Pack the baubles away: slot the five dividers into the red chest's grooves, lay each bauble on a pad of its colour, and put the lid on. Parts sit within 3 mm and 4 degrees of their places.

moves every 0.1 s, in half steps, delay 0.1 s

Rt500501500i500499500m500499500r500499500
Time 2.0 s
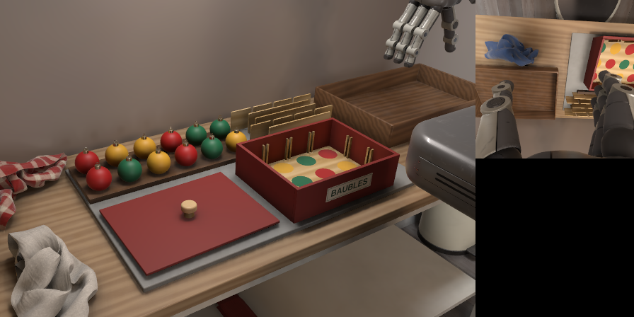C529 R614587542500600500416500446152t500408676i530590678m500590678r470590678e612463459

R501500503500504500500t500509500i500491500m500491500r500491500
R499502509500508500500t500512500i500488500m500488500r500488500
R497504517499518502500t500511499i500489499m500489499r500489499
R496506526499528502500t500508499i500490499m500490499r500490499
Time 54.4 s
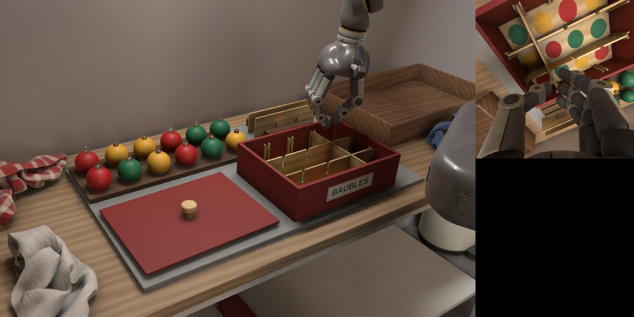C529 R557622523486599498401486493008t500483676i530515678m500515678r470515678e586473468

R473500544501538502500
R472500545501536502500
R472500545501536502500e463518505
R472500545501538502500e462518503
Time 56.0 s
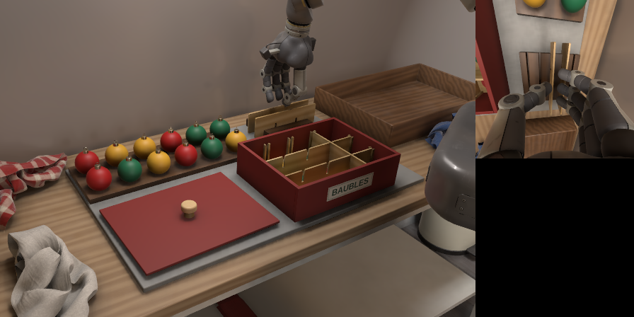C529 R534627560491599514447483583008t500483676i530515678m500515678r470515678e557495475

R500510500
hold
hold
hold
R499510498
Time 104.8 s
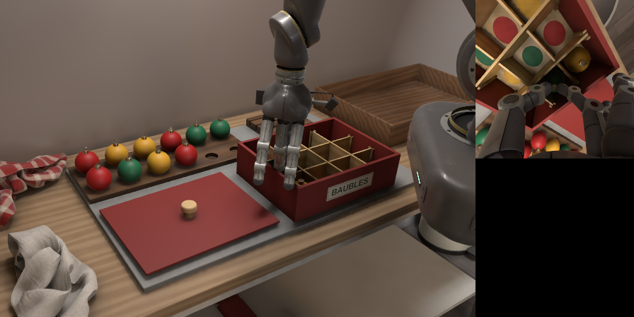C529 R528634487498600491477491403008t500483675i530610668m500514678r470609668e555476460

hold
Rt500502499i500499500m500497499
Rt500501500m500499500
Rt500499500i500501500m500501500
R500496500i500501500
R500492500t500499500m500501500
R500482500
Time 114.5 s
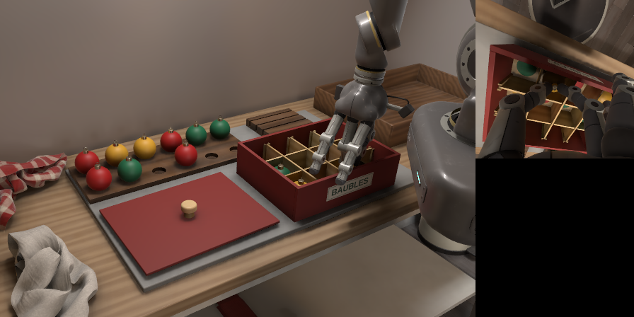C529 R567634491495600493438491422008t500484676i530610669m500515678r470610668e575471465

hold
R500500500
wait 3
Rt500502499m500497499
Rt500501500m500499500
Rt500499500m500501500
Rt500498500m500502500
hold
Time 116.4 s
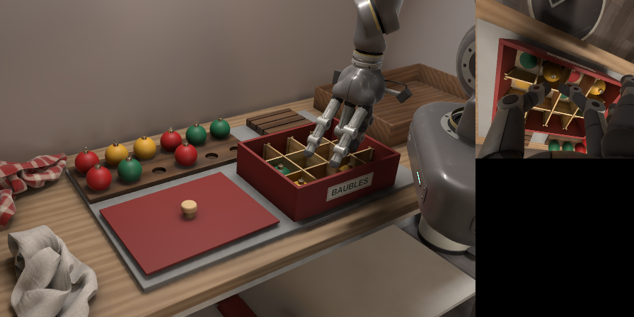C529 R563625493494600494435491425012t500481676i530621660m500517678r470621660e576467457

R421486559500520498500i500502498
R416498562500520500500
R416500562500522500500
R418500562500522502500i500501500
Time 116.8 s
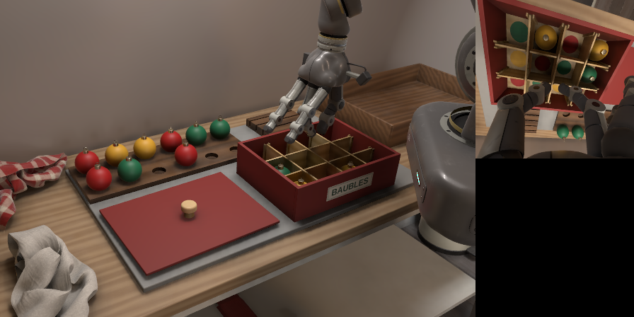C529 R546622506494600494424492436013t500481676i530624657m500517678r470625657e567469457

R416500562500522502500e447532518
R417500560500520500500
R415500560502520500500
R418500562502522502500
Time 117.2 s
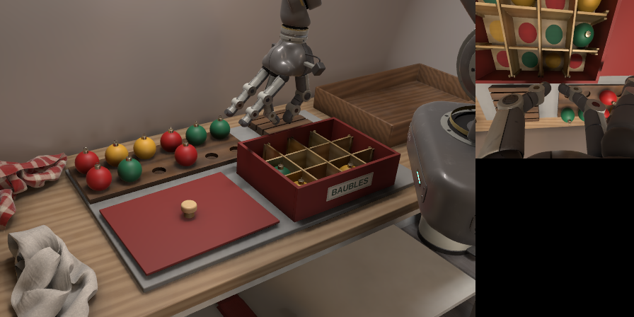C529 R527622520494600495414492449013t500481676i530625657m500517678r470625657e555477462

R418500562502522502500
R418500562500520502500
R419502560500520502500
R425506556502520502500
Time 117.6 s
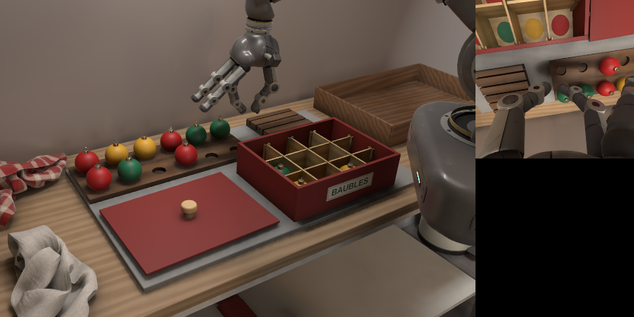C529 R509622534493600496407492464013t500481676i530625657m500517678r470625657e544487466

R434510550502518502500
R447516539502514502500
R465520526502508502500
R483520514500504502500
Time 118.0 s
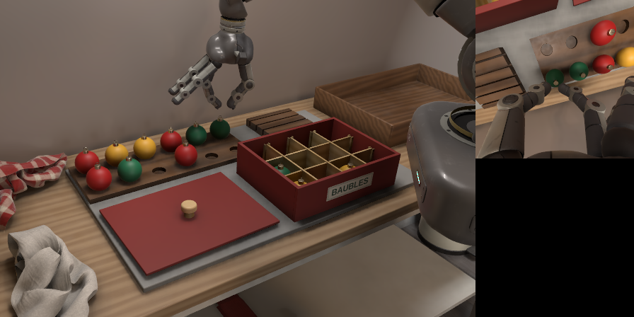C529 R495625544492600498403492476013t500481676i530625657m500517678r470625657e536499471

R495516505e490516502
Re493506497
hold
hold
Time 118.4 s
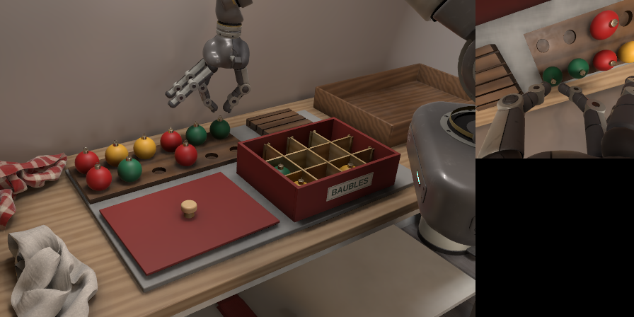C529 R493627545492600498403491478013t500481676i530625657m500517678r470625657e534503472

hold
R500510500t500498500m500502500
R500520500
R500526500m500501500
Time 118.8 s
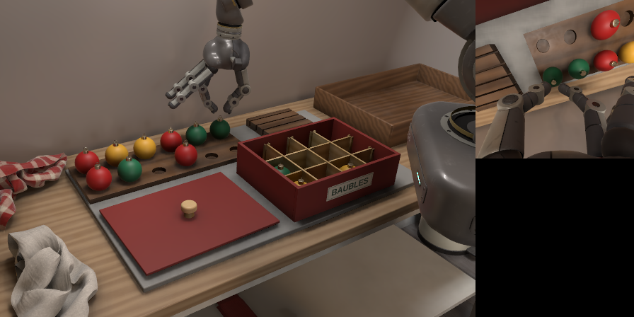C529 R494629545492600498403491477014t500480676i530625657m500518678r470625657e534504472

R498526500
R500520500
R500512500
R500506500
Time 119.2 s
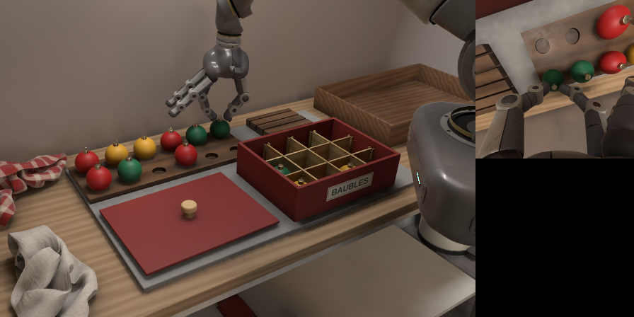C529 R494634545492600498403491477016t500479676i530625657m500518678r470625657e533507474

hold
hold
hold
Rt500506500m500495500
hold
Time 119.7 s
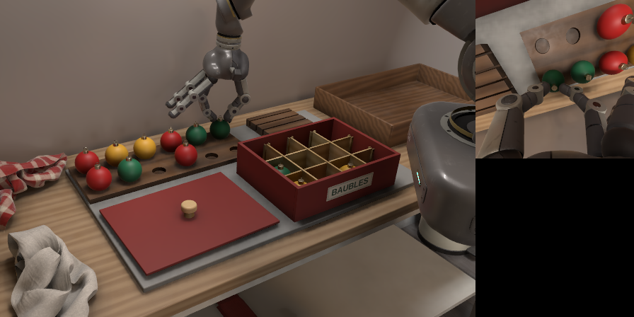C529 R494634545492600498403491477016t500479676i530625657m500518678r470625657e533507474

Rt500502500m500498500
Rt500502499i500498502m500498499r500498501
R500500500t500501499i500497503r500497502
Rt500503499m500496499r500497503
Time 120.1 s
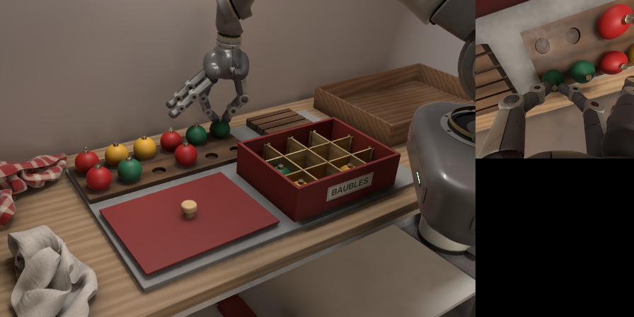C529 R494634545492600498403491477010t500482676i530624658m500516678r470623658e533507474

Ri500497502r500495504
Ri500498502r500495504
hold
Rt500503499i500496503m500495498r500497503
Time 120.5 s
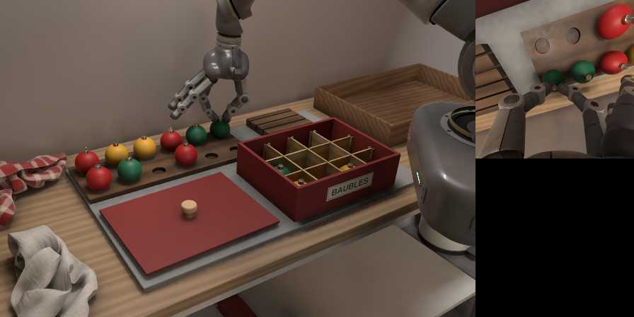C529 R494634545492600498403491477009t500483676i530621660m500515678r470618663e533507474

Rt500504499i500497503r500496503
R500498500i500496503m500494498r500495504
Ri500496503m500495498r500498501
R500498500r500498501
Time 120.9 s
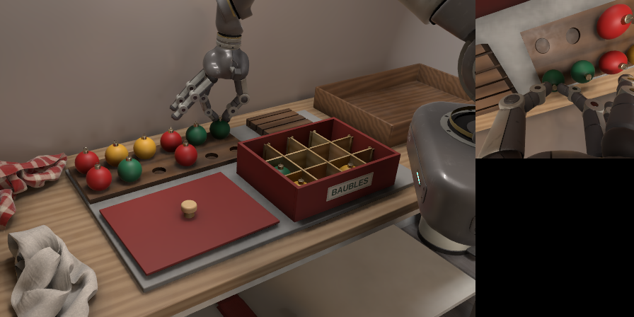C529 R494634545492600498403491477008t500483676i530617664m500514678r470613666e533507474

R500496500i500496503r500498501
Ri500497502r500497502
R500496500
R500496500
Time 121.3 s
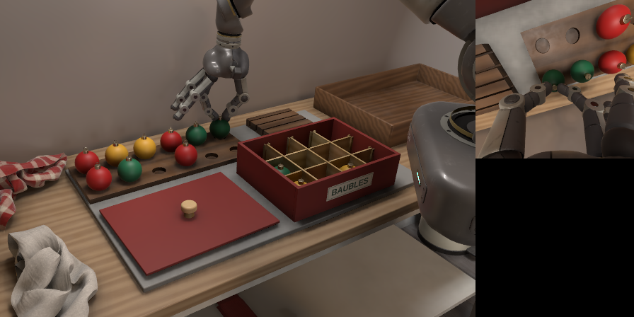C529 R494633545492600498403491477008t500483676i530612667m500514678r470611667e533507474

Ri500498501r500499501
hold
hold
R503490497
R509474494
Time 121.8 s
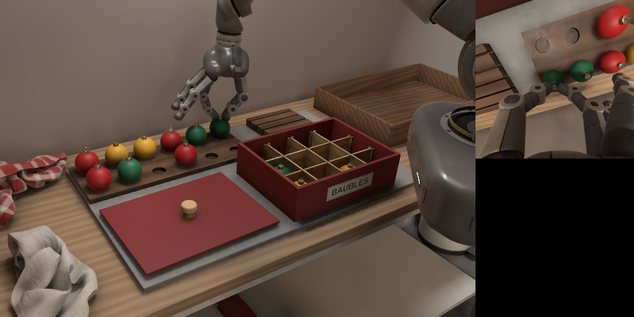C529 R494633545492600498403491477008t500483676i530610668m500514678r470610668e533506474

R519452492
R530434487
R546428479
R557430472
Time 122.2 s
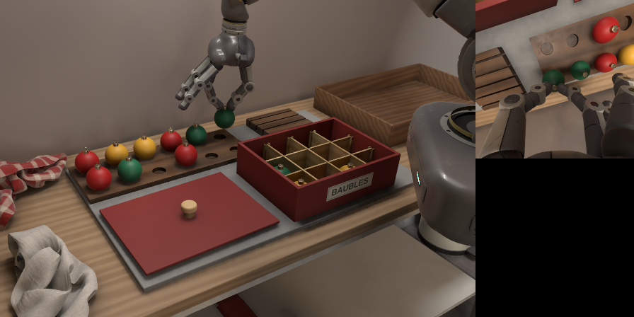C529 R498623543491600498403491477008t500483676i530610668m500514678r470610669e537498470

R570444467
R584462462
R590482461
R591494459
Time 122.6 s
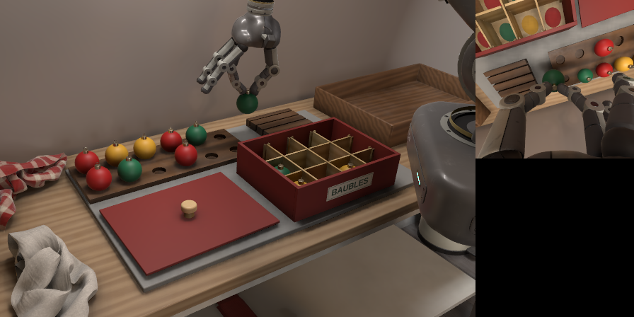C529 R513611536491600499403491477008t500483676i530610668m500514678r470610669e547483463

R593500458e538462477
R589500459
R580504463
R571508469
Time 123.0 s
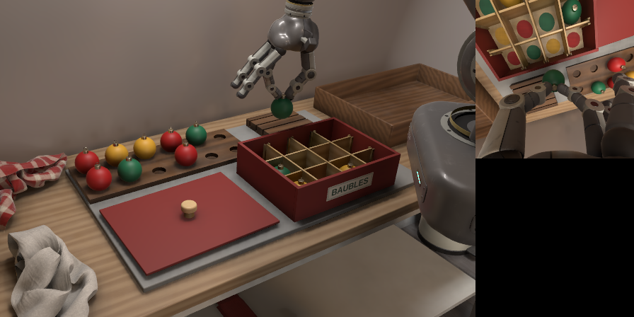C529 R533610527491600498403491477008t500483676i530610668m500514678r470610669e557474458

R556516475500500498500
R543520480
R527518485
R517512492
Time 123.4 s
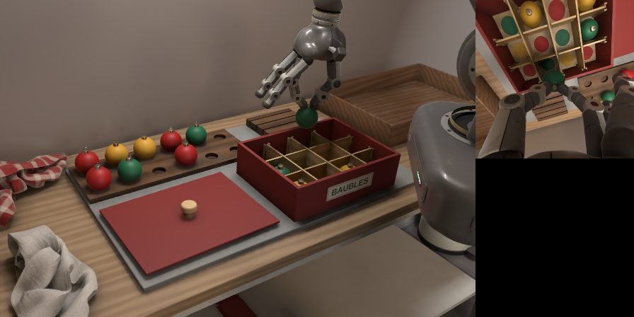C529 R546613521491600498403491477008t500483676i530610668m500514678r470610669e562471457

hold
R502502500
hold
hold
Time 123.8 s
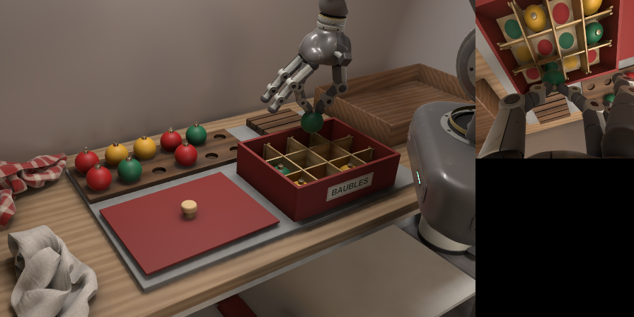C529 R548615520492600498403491477008t500483676i530610668m500514678r470610669e563471458

R500514500
R498534498
R498554500
R500564500
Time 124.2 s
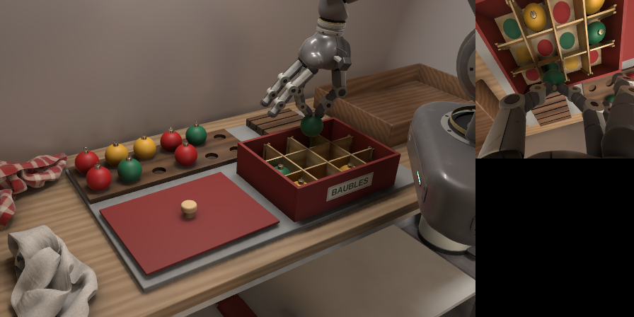C529 R548619520492600498403492477008t500483676i530610668m500514678r470610669e562473460

R500560500
R502548500
R500532500
R500520500
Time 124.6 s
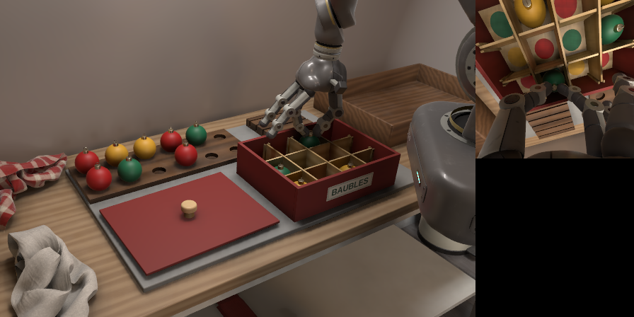C529 R548632520492600498403492477008t500483676i530610668m500514678r470610669e560479469

hold
hold
Rt500502499m500496499
Rt500501500m500499500
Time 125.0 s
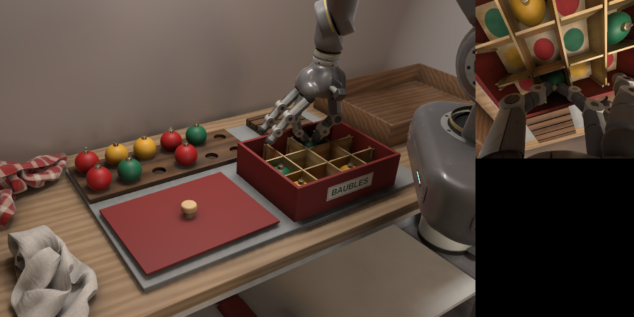C529 R548634520492600498403492477008t500483676i530610668m500515678r470610669e559481470

Rt500499500m500501500
Rt500498500m500502500
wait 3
R500496500t500499500i500507495r500507495
R500490500i500511492r500511492
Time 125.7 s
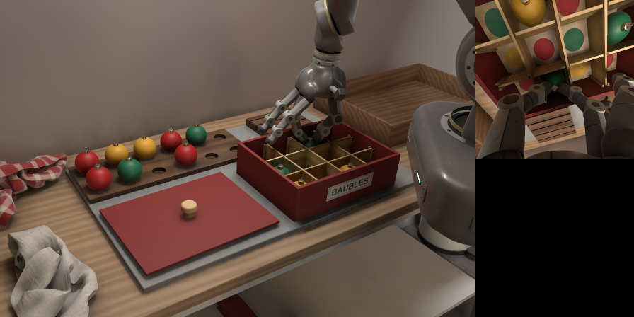C529 R548634520492600498403492477012t500482676i530610668m500517678r470610668e560481470

R500480500i500512491r500512491
R496468499r500508493
R474454494500502500500i500505496r500505496e487478460
R445446492500504500500r500503497
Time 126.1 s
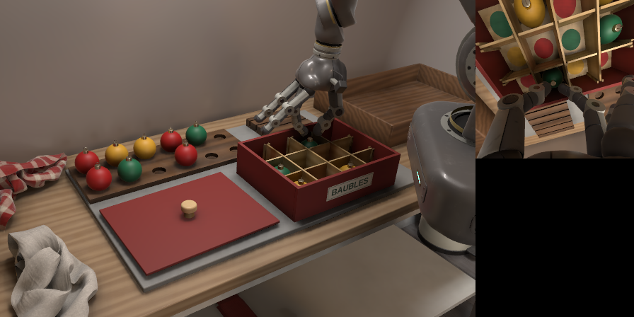C529 R547629520492600498403491478013t500481676i530622659m500517678r470621660e560478467

R415462489500504500500r500505496
R398486486500504498500
R392498484500504498500r500503497
R390500484500506500500
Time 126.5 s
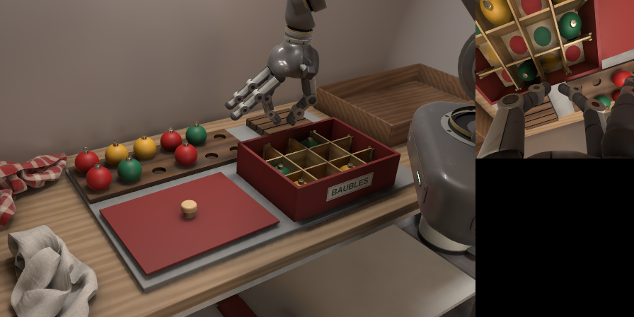C529 R528622517492600499402492481013t500481676i530624657m500517678r470624657e552476458

R392500484
R392500486500504502500
R390500486500506502500e446528478
R392500484500506500500
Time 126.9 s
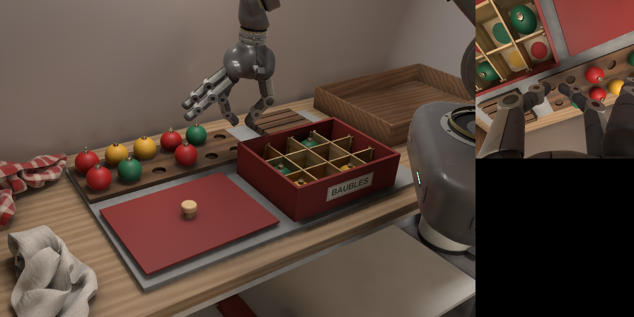C529 R503622514492600499401492485013t500481676i530624657m500517678r470625657e541481454

R396502483500504500500
R403506487500504502500
R420514490
R440520491500502502500
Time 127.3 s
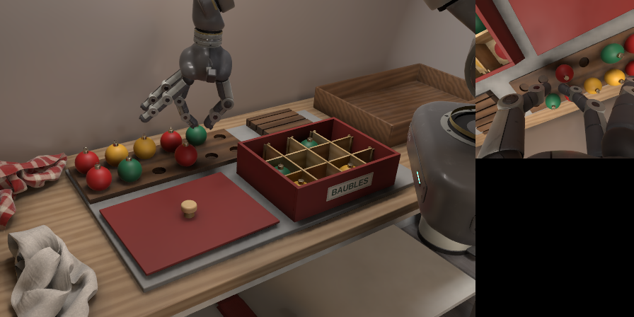C529 R481623511492600499401492489013t500481676i530624657m500517678r470625657e529489449

R466522495
R487518499
R500510500
hold
